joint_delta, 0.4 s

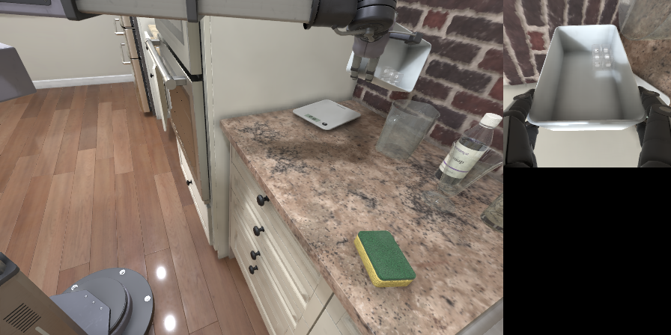R joints 62 159 159 62 -61 103, 653 -718 1187, 91 -6 -41, -41 1 -91, 126, tips 18 -72 146, 18 70 147, -18 71 147, -18 -72 146. Torso joints 958. Camera -81 -749 1313, 71 33 -63, 47 -88 7

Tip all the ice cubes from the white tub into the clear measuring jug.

R501500500507504496485t499519505i501467505m501473506r501533507
